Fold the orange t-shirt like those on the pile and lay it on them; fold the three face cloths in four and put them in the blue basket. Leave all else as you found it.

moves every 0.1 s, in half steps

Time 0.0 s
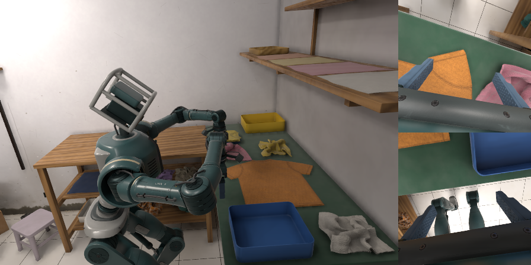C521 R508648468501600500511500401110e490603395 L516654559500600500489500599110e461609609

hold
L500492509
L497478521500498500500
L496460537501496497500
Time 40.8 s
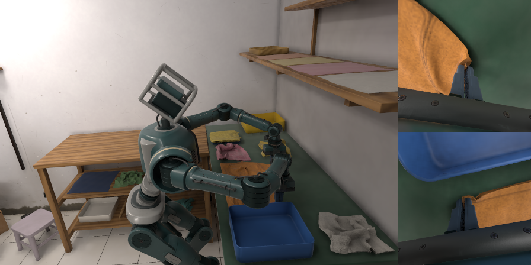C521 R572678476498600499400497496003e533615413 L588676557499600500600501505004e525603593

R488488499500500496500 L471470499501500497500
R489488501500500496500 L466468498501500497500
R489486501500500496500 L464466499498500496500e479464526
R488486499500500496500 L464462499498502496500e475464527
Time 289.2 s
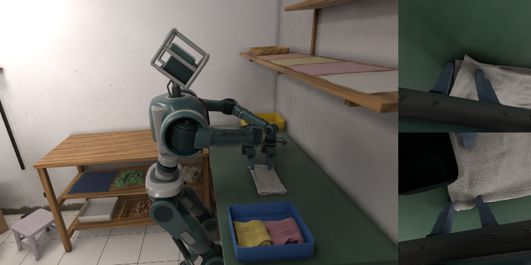C521 R559678560509599490499490401040e547602494 L582680560491599490500490400040e534602613

L499506498
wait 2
R501504497501500502494 L499506498500500500494
L498506496
R500506496500500500490 L498506496500500500492
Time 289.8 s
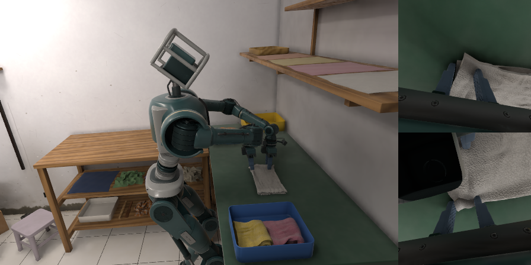C521 R559678560509599490499490400030e547602493 L582680560492599490500490400031e534602613

R500506496 L498506496
R499504494500502500497 L499506498501500502497
R501504493 L498508496
R501504493500500500495 L498508496501500502496
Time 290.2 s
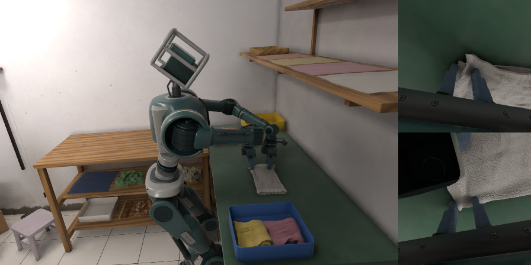C521 R559678559509599490498490400023e547602492 L582680559491599490500490401024e534603613

R501506493
R501506493500500500496 L499508498501500502495
R501504493 L498508496
R501504493500500500495 L498508496502500499496
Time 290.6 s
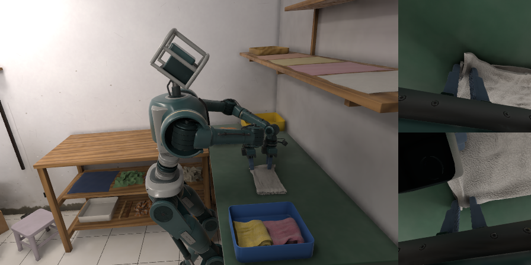C521 R559678558509599491499491400016e548602491 L582680558491599489500489401016e534603612

R501506493
R501506493498500501494 L499508498501500502495
R501506493 L498508496
R501506493498500501493 L498508496501500502494
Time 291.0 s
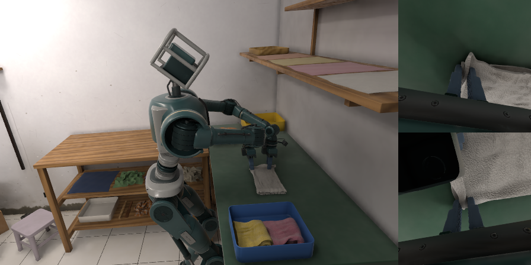C521 R559678557509599490499490400011e548602491 L582679557491599490500490401009e535603612

R501506488500500500494 L499508494500500500494
R500508491501500502495 L499508494
R500508491499502503495
L498506496501500502500
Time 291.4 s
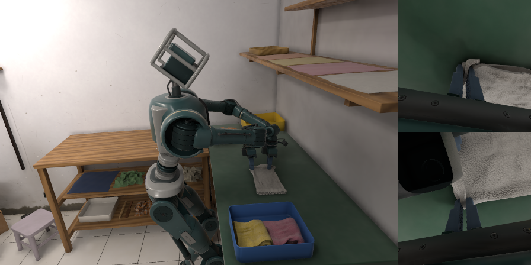C521 R559677556509599491499491400008e549602489 L582679557492599490501490401007e535603611

R500508496498500501500
hold
hold
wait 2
R500498487 L497496490
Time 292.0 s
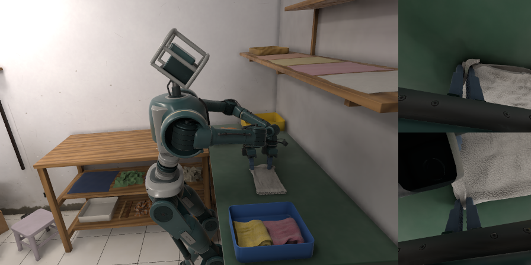C521 R559677556509599491499491400008e549601489 L582679556491599490501490400007e535603611

R500488478 L498486481503500501500
R498480472 L499478474504502500500
R499476474500502500500 L500474473
R501472475503500501500 L500472476503500501500
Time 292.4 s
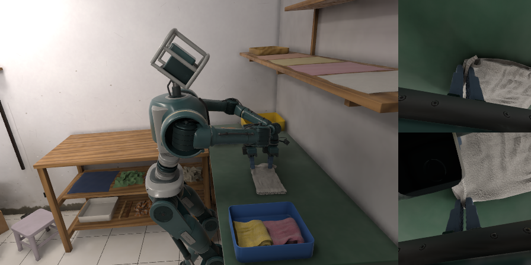C521 R559673551509599492498492400007e552599484 L581674551491599492500492400007e537601609

R500470473504500500500 L499470474504500500500
R500466471504500500500 L499466470504500500500
R499464470504500500500 L501464469504500500500
R498462468504500500500 L500462467504500500500
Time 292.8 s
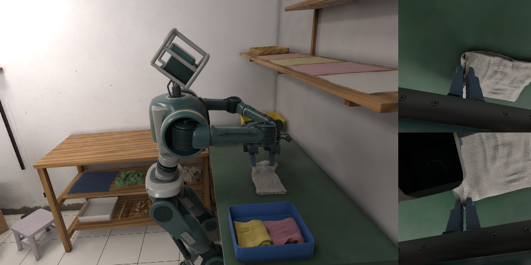C521 R559666545509599495499495400007e555594475 L581668546491599495500495400007e540598604

R499462465504500500500 L499460465504500500500
R500460462505500502500 L498460463507500501500
R499460461505500502500 L499460461507500501500e516474464
R501466460504500500500 L500464458506502499500e515474462
